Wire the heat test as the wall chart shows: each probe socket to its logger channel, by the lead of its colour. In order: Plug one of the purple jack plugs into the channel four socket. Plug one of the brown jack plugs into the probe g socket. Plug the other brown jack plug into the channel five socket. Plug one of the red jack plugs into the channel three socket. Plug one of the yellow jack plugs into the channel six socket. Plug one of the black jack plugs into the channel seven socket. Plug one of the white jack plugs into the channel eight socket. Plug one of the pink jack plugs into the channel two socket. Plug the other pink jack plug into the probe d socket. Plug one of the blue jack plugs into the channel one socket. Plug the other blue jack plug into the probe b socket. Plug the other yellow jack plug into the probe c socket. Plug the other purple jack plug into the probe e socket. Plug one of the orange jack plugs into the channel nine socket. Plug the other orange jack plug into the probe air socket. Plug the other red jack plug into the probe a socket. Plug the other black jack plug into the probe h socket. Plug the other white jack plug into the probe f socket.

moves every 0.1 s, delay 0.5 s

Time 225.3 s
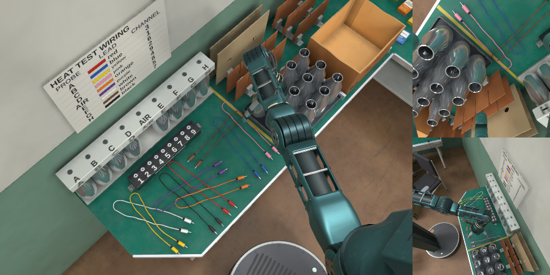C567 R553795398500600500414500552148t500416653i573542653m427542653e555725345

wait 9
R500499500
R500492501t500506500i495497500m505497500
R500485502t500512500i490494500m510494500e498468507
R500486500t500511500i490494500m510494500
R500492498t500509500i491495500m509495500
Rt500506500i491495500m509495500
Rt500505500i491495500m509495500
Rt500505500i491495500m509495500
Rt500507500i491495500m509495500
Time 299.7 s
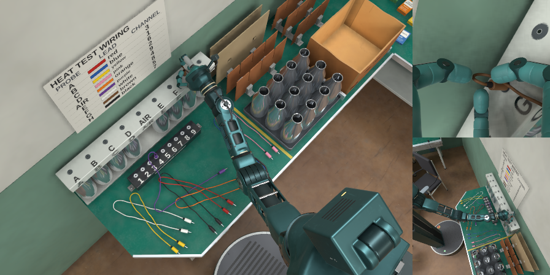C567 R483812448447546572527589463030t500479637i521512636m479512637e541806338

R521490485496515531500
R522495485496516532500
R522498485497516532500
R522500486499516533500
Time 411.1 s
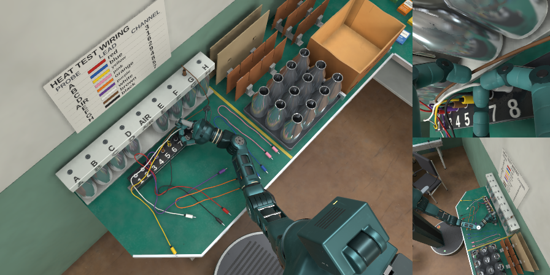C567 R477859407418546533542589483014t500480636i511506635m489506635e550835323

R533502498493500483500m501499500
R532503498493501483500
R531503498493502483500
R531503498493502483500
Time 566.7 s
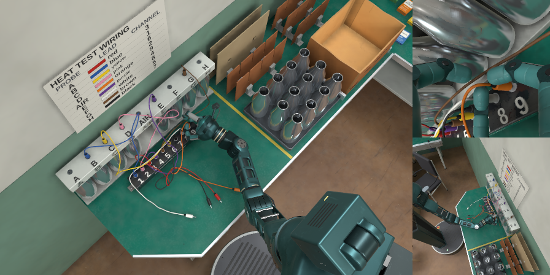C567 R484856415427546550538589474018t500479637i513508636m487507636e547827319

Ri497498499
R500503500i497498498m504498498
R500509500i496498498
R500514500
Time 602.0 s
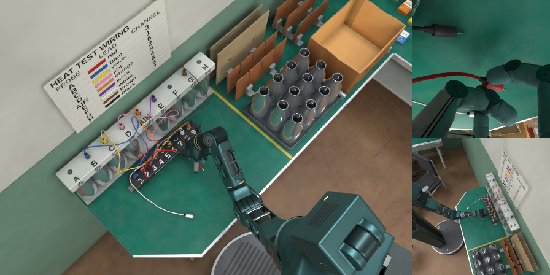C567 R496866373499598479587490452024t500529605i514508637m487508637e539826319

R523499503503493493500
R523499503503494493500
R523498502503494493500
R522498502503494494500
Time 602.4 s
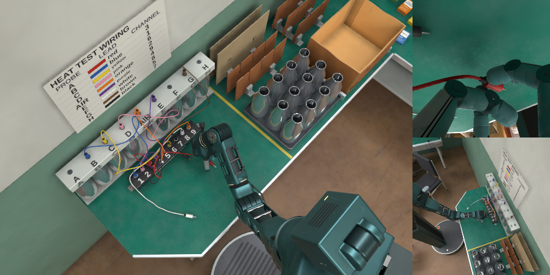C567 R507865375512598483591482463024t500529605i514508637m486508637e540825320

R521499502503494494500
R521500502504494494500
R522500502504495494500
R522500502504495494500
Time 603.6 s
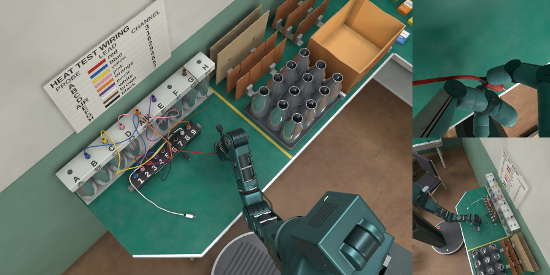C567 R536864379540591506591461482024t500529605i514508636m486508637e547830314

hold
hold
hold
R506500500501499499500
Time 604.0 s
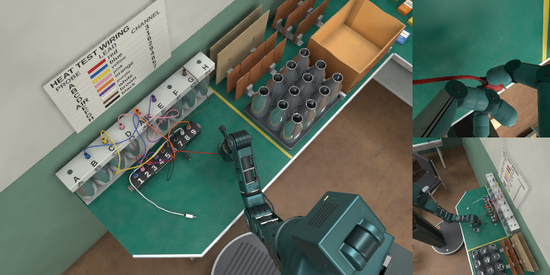C567 R539864379542591508590460483024t500529605i514508636m486508637e547830313

R512500500502499499500
R514500500
R514500500502499500500
R515500500502499499500
R514500500502499499500
R514500500502499499500
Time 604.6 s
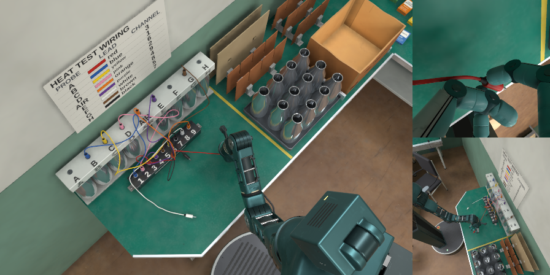C567 R541864379543590509590459484024t500529605i514508636m486508637e548831312

R514500500
R514500500501499499500
R512500499502499499500
R507500499
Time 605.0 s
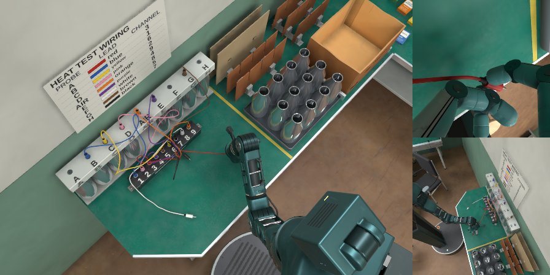C567 R547864379543589512590459484024t500529605i514508636m486508637e551832310

hold
hold
hold
R504500500500501500500
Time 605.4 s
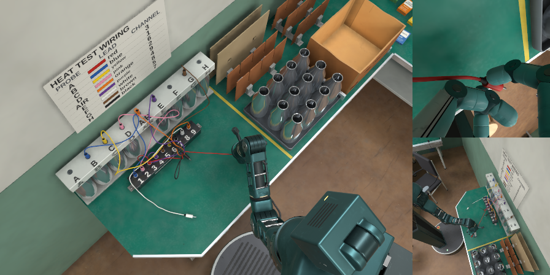C567 R553864379544589515590459484024t500529605i514508636m486508637e553833308

R508501499
R510501498501501500500
R510501498
R510501498501501500500
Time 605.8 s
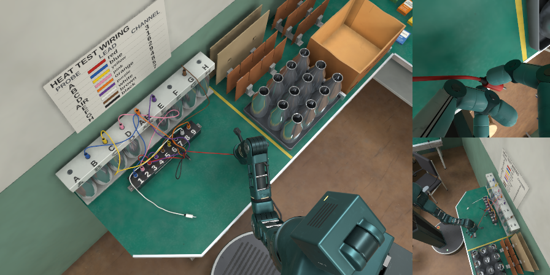C567 R554864379544588516590458484024t500528605i514508636m486508637e553833308

R509501498501501500500
R509500499501501500500
R510500499501501500500
R510501498501501500500
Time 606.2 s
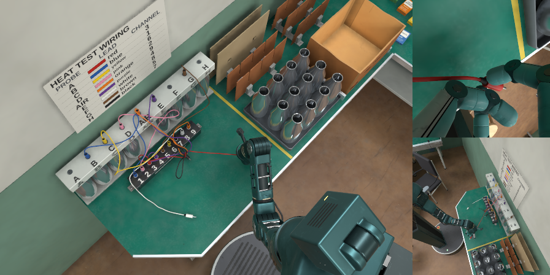C567 R557864379544588516589459482024t500529605i514508636m486508637e554834307

R509501498
hold
hold
hold
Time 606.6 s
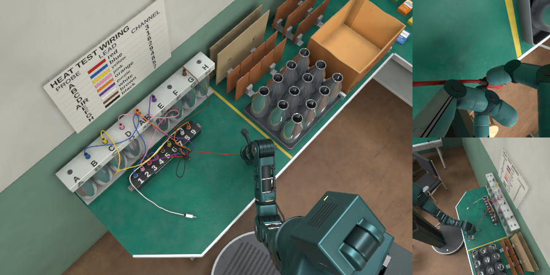C567 R561864378544588517589459480024t500529605i514508636m486508637e555834305

R490495498499502502500
R479490495498503506500
R468485494497504509500
R461482493497505512500
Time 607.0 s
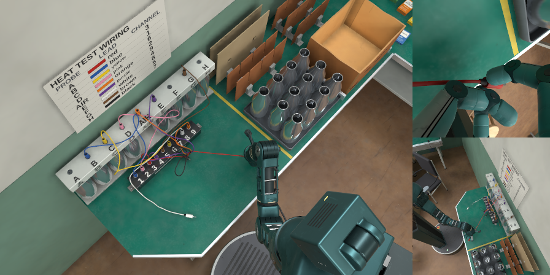C567 R563865378544588517589459479024t500529605i514508636m486508637e556834305

R458480492497505514500
R459479490497505515500
R462476488497504516500
R466475487497503517500
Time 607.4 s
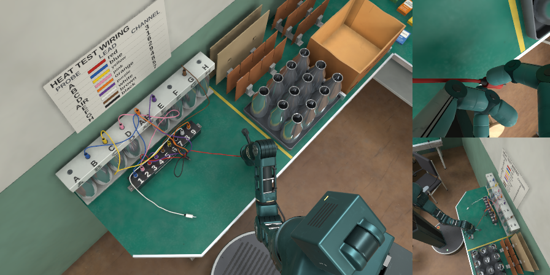C567 R555861376538592513591466477024t500529605i514508636m486508637e555834307

R470475486498502518500
R474474486499502518500
R476475486500502518500
R477476487501501518500
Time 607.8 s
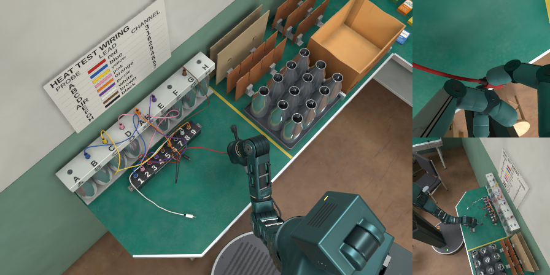C567 R536851371517598507595485471024t500528605i514508636m486508637e552832310

R478477488501501518500
R477479489501502519500
R477482489502501518500
R477484489503500518500
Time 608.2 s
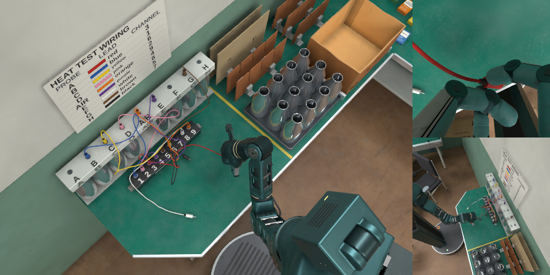C567 R523840365491599506594510468024t500529605i514508636m486508637e552832311

R478487490504500518500
R479490491505500518500
R480493492506500517500
R479497493507501517500
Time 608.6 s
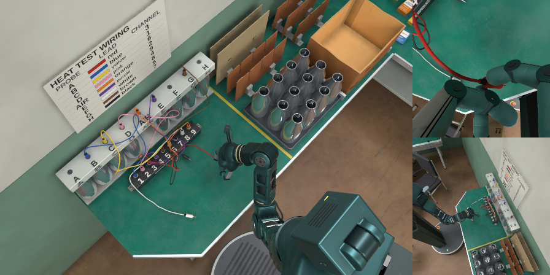C567 R512830360464593509587536467024t500529605i514508636m486508637e554833307

R478500493507501517500
R477500491508500517500
R476499490508500517500
R474499490507501517500
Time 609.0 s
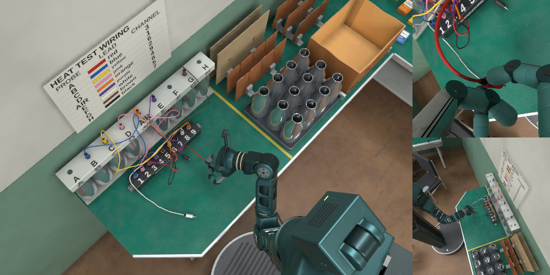C567 R502825356441580515574560471024t500529605i514508636m486508637e555837296

R472497489507502517500
R470495487507504516500
R469493485506505515500
R468492484505506513500
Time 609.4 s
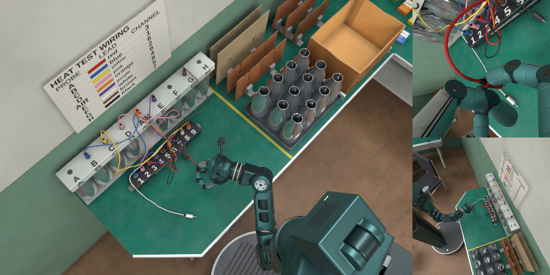C567 R491824353424560523556580478024t500529605i514508636m486508637e557839281

R468493484504508509500
R468493484503508506500
R469492483502509504500
R470490483502509503500
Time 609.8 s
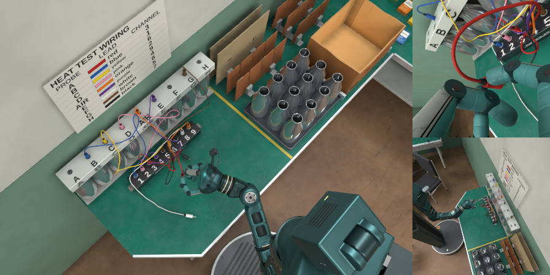C567 R478821347413538533534593485024t500528605i514508636m486508637e561838270

R469488483502510502500
R467487484501511500500
R463489486498512498500
R458492489496512496500
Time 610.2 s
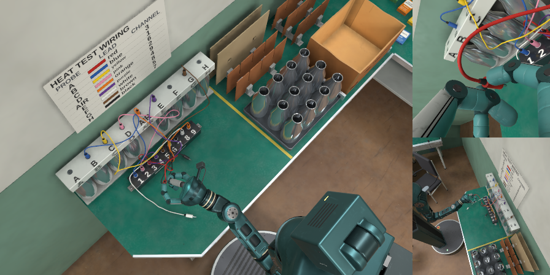C567 R464818340415527545523596485024t500529605i514508636m486508637e565838271

R453494494494511492500
R451496499492509489500
R454497501492506490500
R460498501493504492500
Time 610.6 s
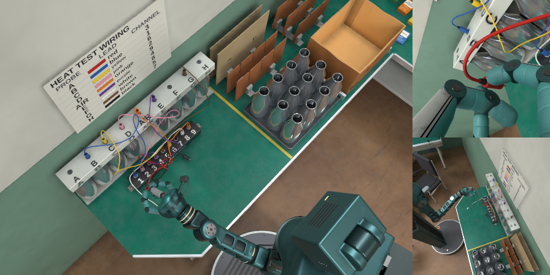C567 R449813334424527559520596482024t500529605i514508636m486508637e555839278

R469499500
R475500499499501499500
R478501499500501501500
R479501498501501501500
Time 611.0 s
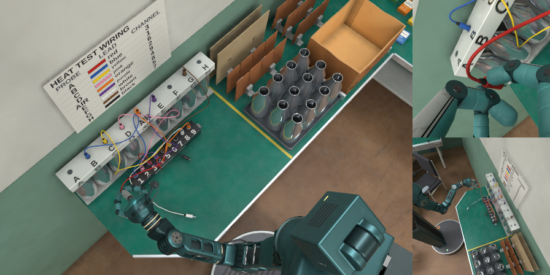C567 R428812333437543565530590469024t500529605i514508636m486508637e528834282

R480501498501501501500
R483501499501501501500
R491501499
R497500499
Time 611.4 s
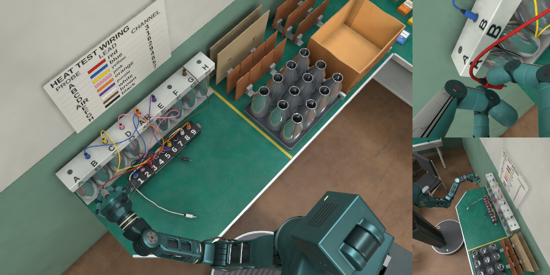C567 R416812333441547565532588465024t500529605i514508636m487508636e516828282

R500499500
hold
hold
hold
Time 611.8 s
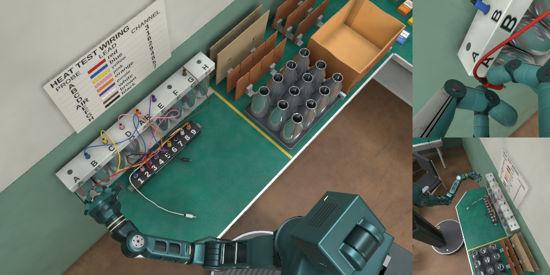C567 R409813332441545567530589466024t500528605i514508637m487507636e510825282

hold
R500500499497499503500
R500500498494499506500
R499500498493499507500
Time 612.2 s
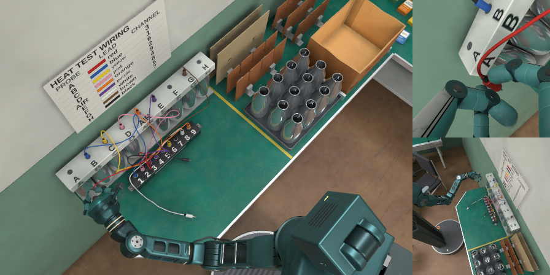C567 R409813332441545567530589466023t500529605i515509638m489507634e510825282

R499500497492499508500
R499500497492499508500
R499500497492499508500
R499500497492499509500
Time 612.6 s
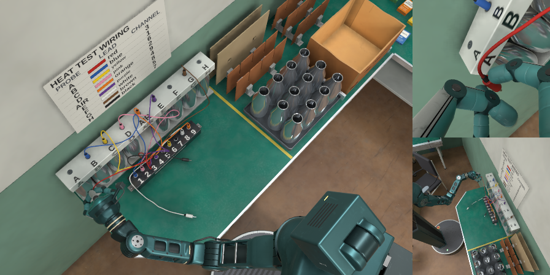C567 R409813331438546564527589463023t500529605i515509638m489507634e511825282

R499500496492499509500
R499500496491499508500
R499501497491498508500
R499501497492498508500
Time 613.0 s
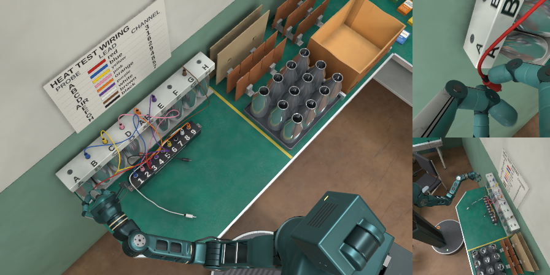C567 R408813330432545558517586452023t500529605i515509638m489506634e512826282

R499500497492499508500
R499500496492499508500
R499500496492499509500
R499500497492499509500
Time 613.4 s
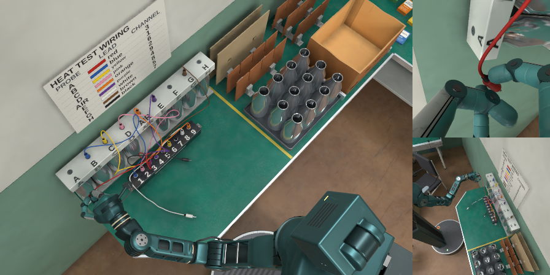C567 R408813328425543550507581441023t500529605i516509638m489506634e513826282

R498501497492499508500
R498501497491498508500
R499501496491498508500
R499501496492499508500
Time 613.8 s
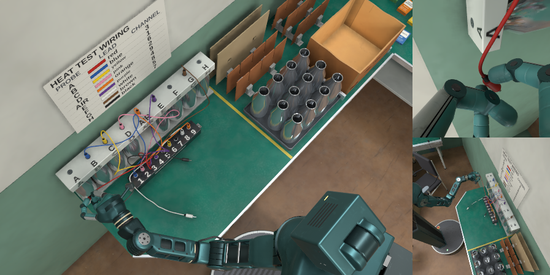C567 R407813327419538544498573432023t500528605i516509638m489506634e515827282

R498501496493499507500
R498500496493499506500
R498500496494499506500
R497500496494499505500
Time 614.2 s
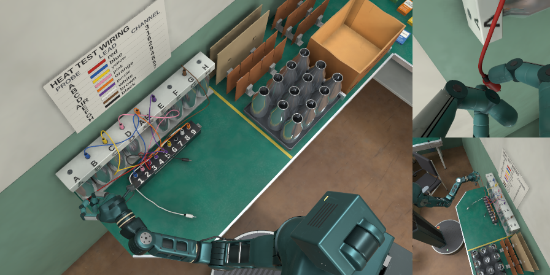C567 R406813325413533537491562422023t500529605i516509638m489506634e516828283

R497501496494499505500
R498500496495499504500
R498501496496499504500
R498500496496499504500
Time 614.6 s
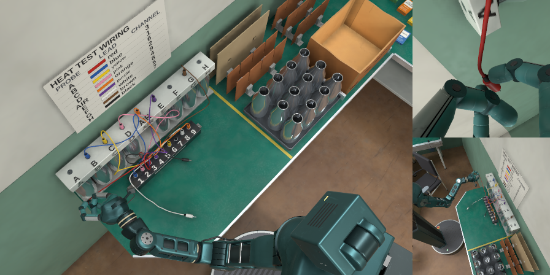C567 R405813323409527533486553416023t500529605i516509638m489506634e517829282

R498500496495498504500
R497500496495498504500
R497501496496499503500
R497500496496499503500
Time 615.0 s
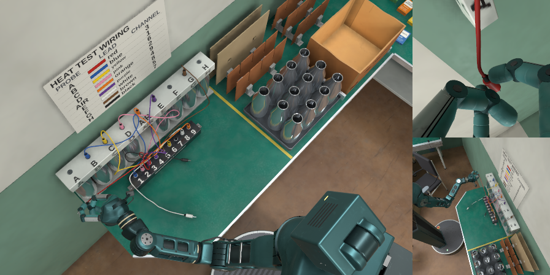C567 R404813322407523529484545412023t500529605i516509638m489506634e517829282

R498500496495499504500
R498501496495499504500
R498501496496499503500
R497501496496499503500
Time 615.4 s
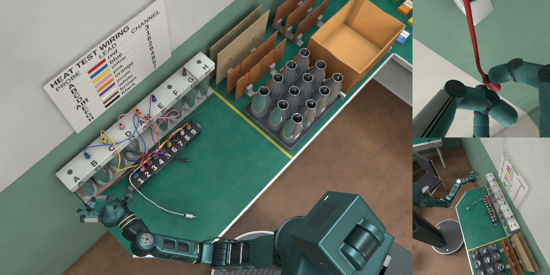C567 R403814320405520526483538409023t500529605i516509638m489506634e517829282

R497501495495499504500
R497500495495499504500
R498500496496499504500
R498500496496499504500
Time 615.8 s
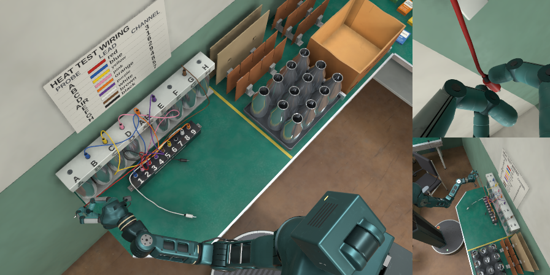C567 R402814318404516523483530406023t500528605i516509638m489506634e517829282

R497501496495499503500
R497501496495499503500
R497500496496499504500
R497500496496499504500
